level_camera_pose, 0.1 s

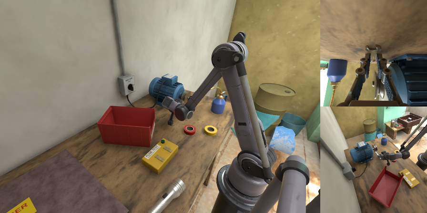R 136 507 747, 41 65 64, -84 0 55, 15. Camera 528, 0 53 85, 100 0 0
R534627437541565564416500555015

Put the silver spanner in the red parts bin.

R534627437541565564416500555000
